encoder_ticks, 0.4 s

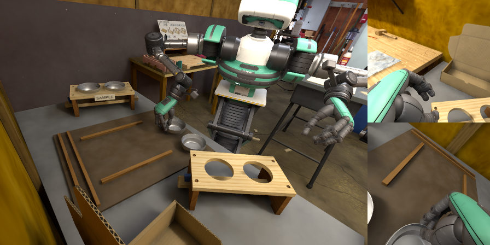R joints 85 75 -98 130 39 -77 100, 437 -275 46, -2 8 -100, 83 -55 -6, 1, tips 15 36 125, 24 52 126, 6 53 126, -10 40 66, -22 39 59. L joints 103 83 -94 131 43 -49 111, 529 216 244, 43 -54 -72, -85 -51 -12, 25, tips 15 -27 124, 24 -67 126, 6 -66 125, -10 -40 66, -21 -39 60. Torso joints 239. Base. Camera 1049 -9 502, -81 -24 -53, -35 93 11
3015,2900,929,3524,2494,1176,3183,1,15,36,125,24,52,126,6,53,126,-10,40,66,-22,39,59,3220,2987,973,3544,2542,1491,3311,25,15,-27,124,24,-67,126,6,-66,125,-10,-40,66,-21,-39,60,239,0,0,2048

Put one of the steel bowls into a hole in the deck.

3021,2904,935,3529,2503,1170,3177,0,17,55,118,21,41,122,5,45,121,-10,40,63,-21,39,56,3220,2987,973,3544,2542,1491,3311,25,15,-26,125,24,-67,125,6,-67,125,-10,-40,66,-21,-39,60,239,0,0,2048
